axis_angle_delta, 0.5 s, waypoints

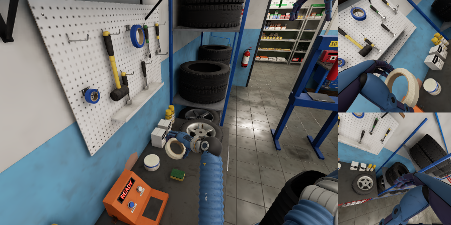R 437 53 992, 0 0 -100, 100 0 0, 116, tips 15 -27 139, 23 111 142, 6 111 142, -11 111 137. L 501 641 425, 42 20 -89, -85 -25 -46, 104, tips 15 13 142, 23 -105 142, 6 -106 142, -11 -103 137. Camera -11 925 1023, 76 -35 -54, -43 -90 -1

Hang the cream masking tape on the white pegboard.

right position: 0.0 0.0 0.0; rotation: 0.64 -0.77 -0.04 0.1
left position: 1.2 5.0 11.5; rotation: 0.33 -0.84 0.43 15.7; gripper: 8.8; thumb: -0.1 -1.4 0.2; index: -0.1 1.3 0.1; middle: 0.1 0.8 0.0; ring: 0.0 0.4 0.1
